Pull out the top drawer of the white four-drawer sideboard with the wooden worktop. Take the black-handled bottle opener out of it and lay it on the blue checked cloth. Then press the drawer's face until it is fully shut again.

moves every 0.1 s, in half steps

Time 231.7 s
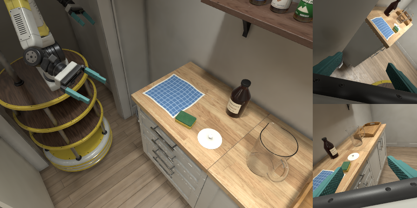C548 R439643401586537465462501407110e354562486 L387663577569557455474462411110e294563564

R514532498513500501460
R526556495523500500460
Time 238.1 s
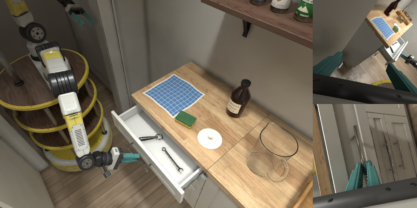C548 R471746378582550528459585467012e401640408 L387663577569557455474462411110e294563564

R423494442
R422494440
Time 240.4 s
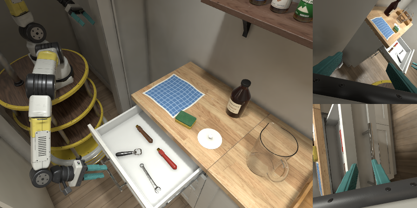C548 R435732356574560531459576450036e386635402 L387663577569557456474462411110e294563564

R508454521476476512500
R509456520476476512500
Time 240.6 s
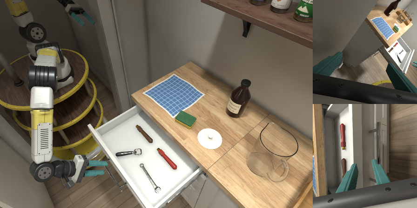C548 R436727358568566531461569439036e389628406 L387663577569557456474462411110e294563564

R509458520476476512500
R510460522478476512500
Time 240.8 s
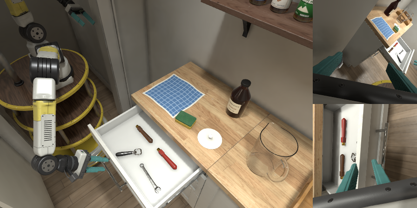C548 R438722361562572531464561429036e392621410 L387663577569557456474462411110e294563564

R508464523477476514500
R511468526477476514500
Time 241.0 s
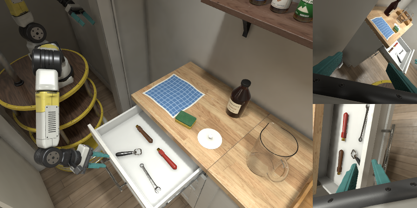C548 R439718363555578529468552421036e395615415 L387663577569557456474462411110e294563564

R513472527476478512500
R516482531478478512500
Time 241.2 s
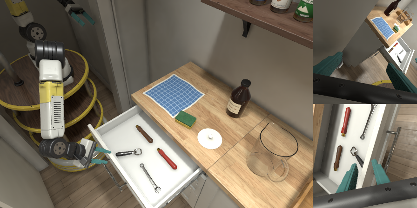C548 R440716365550582527471546416036e398610421 L387663577569557456474462411110e294563564

R520494536478476512500
R523504540476476512500
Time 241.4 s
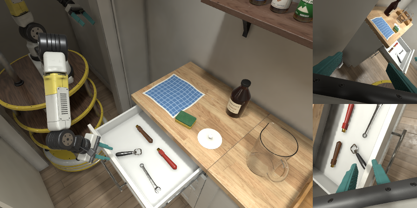C548 R443715370543587523479535409036e401606426 L387663577569557456474462411110e294563564

R522510538476476512500
R520514536476478512500
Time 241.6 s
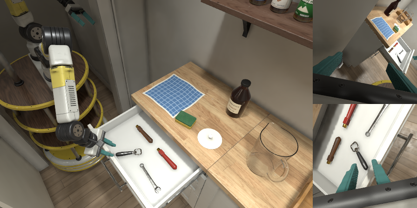C548 R446716375537591519486525404036e404603431 L387663577569557456474462411110e294563564

R520520536476478512500
R522520538476476512500
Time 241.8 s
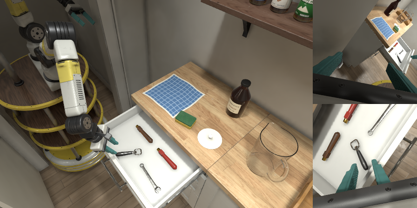C548 R448718378532594514492518402036e407600436 L387663577569557456474462411110e294563564

R522522536476476512500
R519520532478478512500
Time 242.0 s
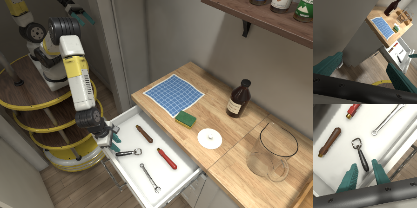C548 R451721383525596507503506400036e410599441 L387663577569557456474462411110e294563564

R518520528480482509500
R514516521484486508500
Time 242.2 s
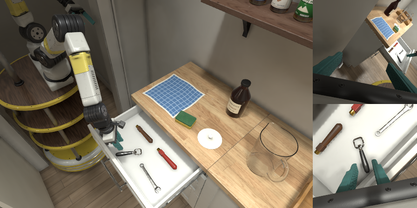C548 R453723386522598501510498401036e413598445 L387663577569557456474462411110e294563564

R508510516489490507500
R503504510495494503500
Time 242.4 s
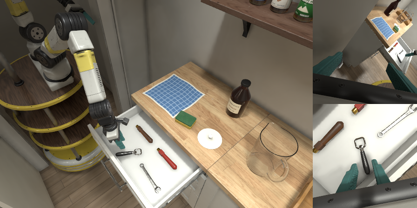C548 R455725388519598497514494401036e415598448 L387663577569557456474462411110e294563564

R499500502498498501500
hold
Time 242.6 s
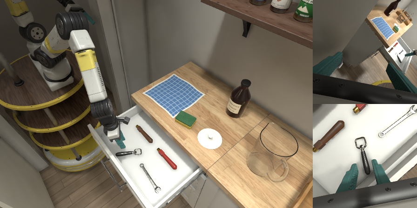C548 R455725388519598496515493401036e415598448 L387663577569557456474462411110e294563564

hold
R498502501500500500510
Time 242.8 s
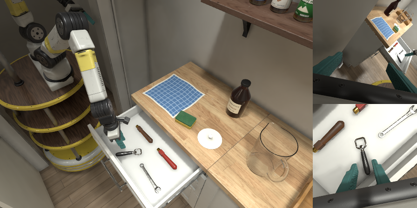C548 R455725388519598496515493401036e415598448 L387663577569557456474462411110e294563564

R501520502
R504540501
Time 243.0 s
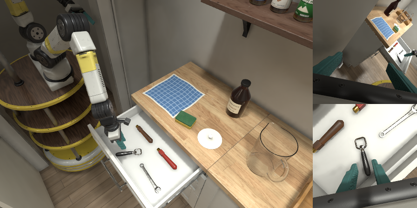C548 R455729388518598496515494401036e416599448 L387663577569557455474462411110e294563564

R506556500
R506564500
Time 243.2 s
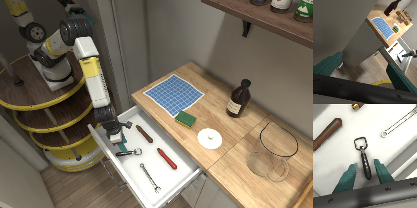C548 R456736388518598497516494401046e418603446 L387663577569557455474462411110e294563564

R506560498
R504552499
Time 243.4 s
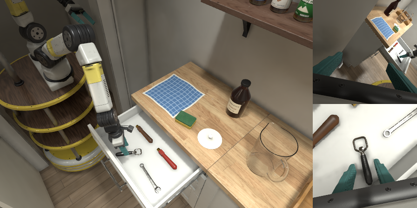C548 R457741388518598497516494401046e420608443 L387663577569557455474462411110e294563564

R502544499
R502534499
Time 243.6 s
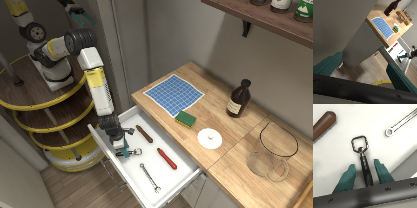C548 R458747388518598497515494401046e421612441 L387663577569557455474462411110e294563564

R500524500
R500516500
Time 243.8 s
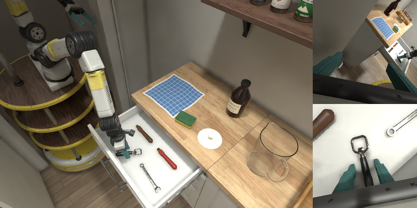C548 R458750388518598496515494401046e422614440 L387663577569557455474462411110e294563564

R498508501
hold
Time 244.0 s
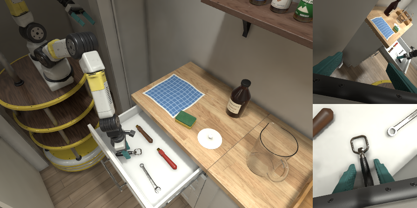C548 R458751388518598496515493401046e422615439 L387663577569557455474462411110e294563564

hold
hold
R498498501498500501460
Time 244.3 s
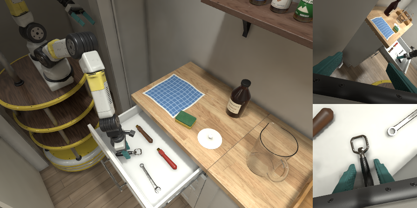C548 R458751388518598496515493401046e422614439 L387663577569557455474462411110e294563564

R498498501498500501460
R498498501500500500460
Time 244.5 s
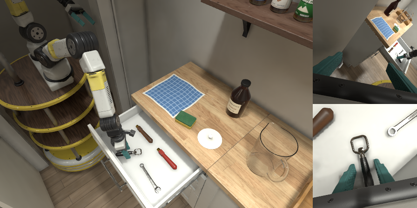C548 R458751388518598496515493401046e423614440 L387663577569557455474462411110e294563564

hold
hold
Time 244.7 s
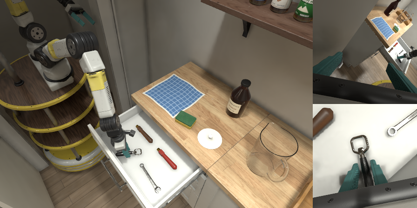C548 R458751388518598496515493401029e423614440 L387663577569557455474462411110e294563564

R498498501500500500471
hold
hold
